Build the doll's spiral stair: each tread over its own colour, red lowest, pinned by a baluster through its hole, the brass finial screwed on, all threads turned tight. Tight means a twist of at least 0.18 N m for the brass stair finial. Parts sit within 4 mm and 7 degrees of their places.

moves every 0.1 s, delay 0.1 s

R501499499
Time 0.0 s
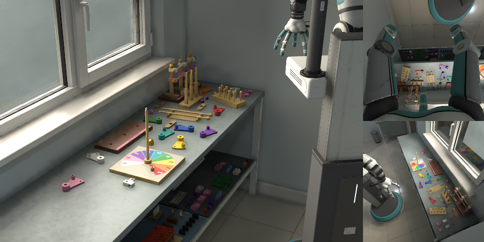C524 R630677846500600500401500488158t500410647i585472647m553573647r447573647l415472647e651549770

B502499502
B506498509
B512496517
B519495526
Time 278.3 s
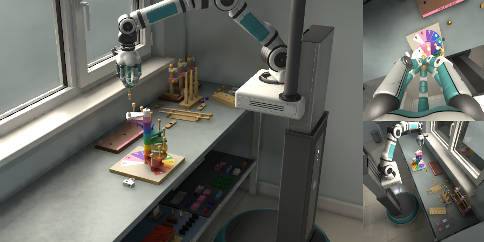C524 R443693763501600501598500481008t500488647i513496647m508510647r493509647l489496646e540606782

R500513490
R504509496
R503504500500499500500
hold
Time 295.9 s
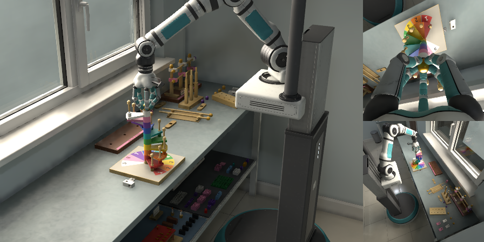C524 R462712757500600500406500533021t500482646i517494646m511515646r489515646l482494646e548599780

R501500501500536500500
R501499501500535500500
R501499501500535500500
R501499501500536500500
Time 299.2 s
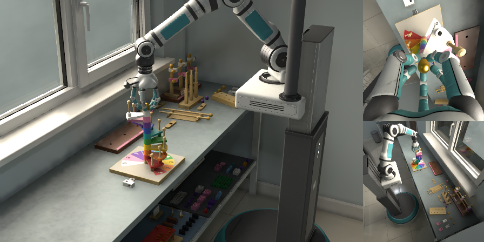C524 R462712757501600500497500600035t500475646i524492646m515521647r485521646l476492646e548600780

R501499501500448500500
R501499500499448500500
R501499500499448500500
R502499501500448500500
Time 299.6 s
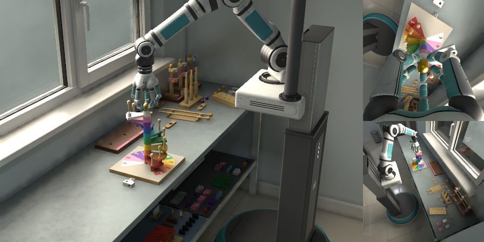C524 R461712757500600500427500569035t500475646i524492646m515521647r485521646l476492646e548599780

R502499501500447500500
R501498500500447500500
R501498500500448500500
R502499500500448500500
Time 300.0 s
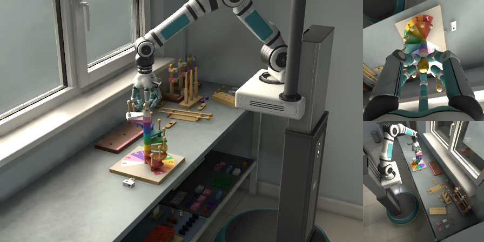C524 R461712757500600500400500496035t500475646i524492646m515521647r485521646l476492646e548599780

R502499501500448500500
R501499501500448500500
R501499501500448500500
R501499500500448500500
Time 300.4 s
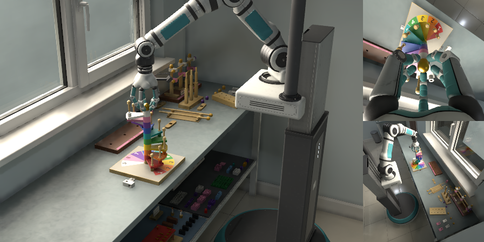C524 R461712757500600500432500426035t500475646i524492646m515521647r485521646l476492646e548599780

R502499500500448500500
R502499500500447500500
R502499501500447500500
R501499501500448500500
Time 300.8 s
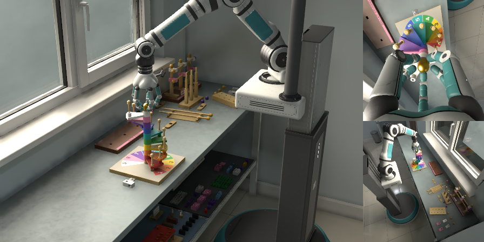C524 R462712757500600500505500400035t500475646i524492646m515521647r485521646l476492646e548599780

R501499501500448500500
R501498500500448500500
R502498500500448500500
R502499500500448500500
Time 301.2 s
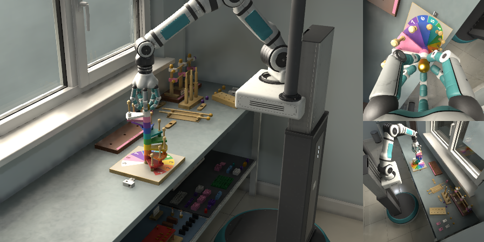C524 R461712757500600501574500433035t500475646i524492646m515521647r485521646l476492646e548599780

R502499501499448500500
R501499501499448500500
R501499501500461500500
R501499500500482500500
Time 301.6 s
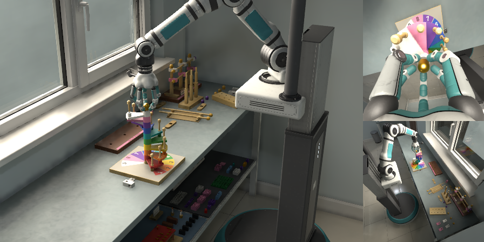C524 R461712757500600500600500498035t500475646i524492646m515521647r485521646l476492646e548599780

hold
hold
Rt500499500m500499499l499500500
Rt500503500i497501500m498496499r502497500l502501500
R502499501500501500500i496501500m497496500r503496500l504501500
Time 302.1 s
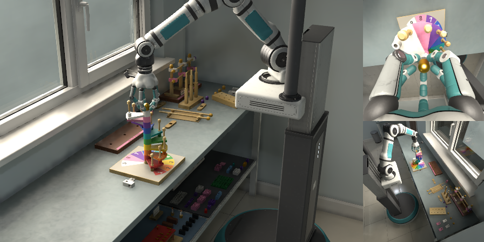C524 R461712757500600500600500502034t500475646i524492646m514520646r485521646l476492646e548600780

R502499501500502500500t500504500i496501500
Rt500504500i496501500m497497500r503496500l504501500
R501498500500501501500i496502500m497496500r503496500l504502500
R501498500500505501500t500504500i495502500m497496500r503496500l504502500
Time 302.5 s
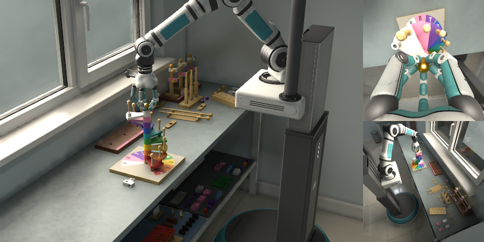C524 R461712757500600500600500500024t500480646i520494647m512516647r488517647l480493646e548599780

R501499500500523500500t500504501i499500500m500500499r500500499l504502501
R501499500500541500500t500500499i497501498m498497498r502497498l501500499
R502499500500550500500t500503497i492503495m494492495r505492495l507501496
R502499500500552500500t500507495i487505493m490488493r508488493l511502493
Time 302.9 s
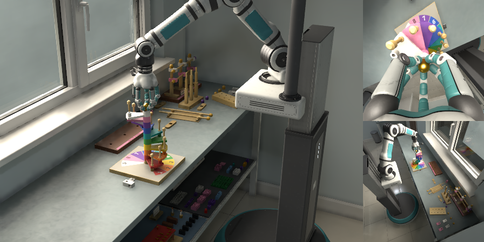C524 R461712757500600500586500450022t500481646i519493647m512515647r489515646l482495646e548599780

R501499500500552500500t500509495i485506492m489488492r509488493l513503493
R501498500500552500500t500509496i486507492
R501498501500552500500r508490494
R501498501500552500500
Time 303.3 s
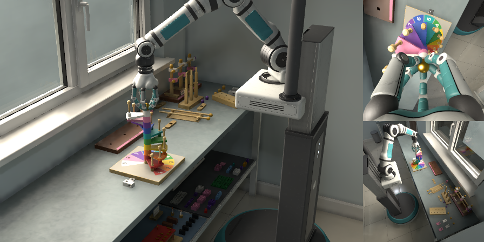C524 R461712757500600500526500403020t500482646i518493646m511514647r489514646l482494646e548599780

R501498500500553500500r509490493
R501498500500553500500
R501498500500552501500
R501498500501552501500
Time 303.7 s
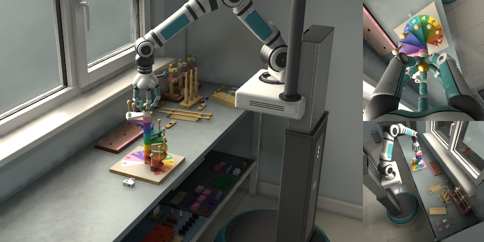C524 R461712757500600500449500414020t500482646i518493646m511514647r489514646l482494646e548599780

R501498500500552500500
R501498500500552500500m490490493l513502493
R501498500500552500500
R501498500500552500500
